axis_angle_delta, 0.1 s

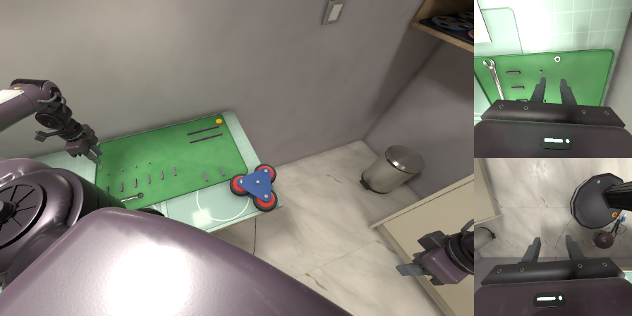R 371 -288 974, 0 1 -100, -82 57 0, 50. L 217 723 887, 0 -1 -100, 75 67 0, 28. Base. Head 30 54. Camera 116 39 1474, 51 29 -81, 50 -87 0

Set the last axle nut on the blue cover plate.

right position: 0.0 0.0 0.0
left position: -1.2 2.5 -1.6; rotation: 0.04 0.04 1.00 8.5
base: 0.0 0.0 0.0
head: -0.1 -0.1
